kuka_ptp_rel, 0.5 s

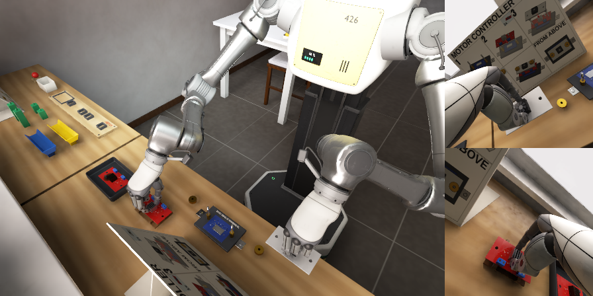R joints 34 27 -37 92 16 -74 46, 717 -189 37, 0 0 -100, 100 0 0, 9, tips 15 32 134, 17 66 135, 7 47 80, -11 43 71. L joints 29 37 -36 123 20 -94 54, 603 203 129, 0 0 -100, -100 0 0, 14, tips 15 -29 134, 16 -69 136, 7 -49 67, -11 -47 61. Torso joints 756. Base. Camera 924 274 690, -55 -49 -68, -66 75 0

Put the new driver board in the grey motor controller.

R: PTP_REL {A1 0.66, A2 0.40, A3 0.62, A4 1.73, A5 0.76, A6 -2.12, A7 -0.09}
R: GRIP(0.0)
R: SET_thumb({thumb_x 0.7, thumb_y 10.5, thumb_z -3.6})
R: SET_index({index_x 1.7, index_y -9.3, index_z -2.8})
R: SET_middle({middle_x 0.1, middle_y 0.3, middle_z -3.9})
R: SET_ring({ring_x 0.0, ring_y 0.1, ring_z -3.8})
L: GRIP(0.0)
